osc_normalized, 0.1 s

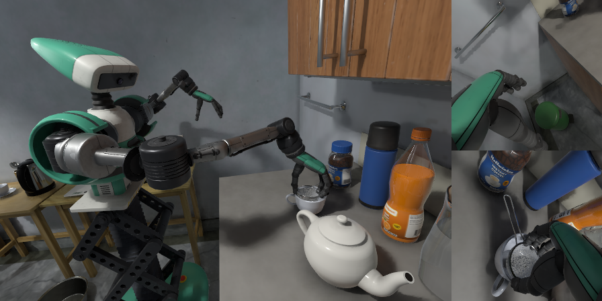R 669 -182 75, -13 -10 -99, 99 -9 -12, 58, tips 15 9 124, 21 81 125, 4 83 125, -13 77 122, -27 78 109. L 359 278 249, 0 0 -100, -100 1 0, 96, tips 15 12 123, 21 -106 124, 4 -106 125, -13 -107 122, -28 -104 102. Camera 435 -737 454, -1 93 -36, 99 -3 -12

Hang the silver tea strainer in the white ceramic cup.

[0.000, 0.000, 0.000, 0.000, 0.000, 0.000, -0.25, 0.000, 0.000, 0.000, 0.000, 0.000, 0.000, 0.000, 0.007, 0.001, 0.000, 0.006, 0.000, 0.000, 0.006, 0.000, 0.000, 0.000, 0.000, 0.000, 0.000, 0.000, -1.00, 0.000, 0.000, 0.000, 0.000, 0.000, 0.000, 0.000, 0.000, 0.000, 0.000, 0.000, 0.000, 0.000, 0.000, 0.000]
